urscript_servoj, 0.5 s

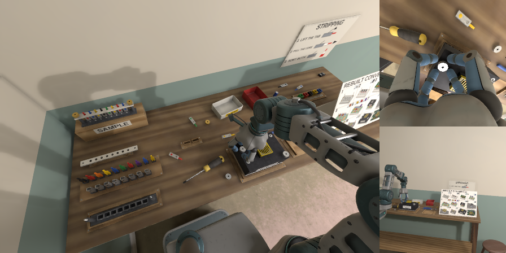R joints -14 -70 14 109 0 56 101, 263 396 104, 0 0 -100, 95 -31 0, 36, tips 0 -28 158, 27 0 157, 0 27 157, -28 0 157. Torso joints 578. Base. Head 70 58. Camera -37 229 695, 18 50 -85, 94 -34 0
servoj([-0.2395, -1.2154, 0.2516, 1.9060, 0.0012, 0.9842, 1.7694])
rq_move(198)
set_thumb([0.000, -0.028, 0.158])
set_index([0.027, 0.000, 0.157])
set_middle([0.000, 0.027, 0.157])
set_ring([-0.028, 0.000, 0.157])
set_torso([0.578])
set_base([0.000, 0.000, 0.0000])
set_head([1.2203, 1.0118])

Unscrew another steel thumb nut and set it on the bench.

servoj([-0.2848, -1.1529, 0.2325, 1.9368, -0.0056, 0.9758, 2.8594])
rq_move(196)
set_index([0.027, 0.000, 0.156])
set_ring([-0.028, 0.000, 0.158])
set_base([0.000, 0.000, 0.0017])
set_head([1.2191, 1.0119])
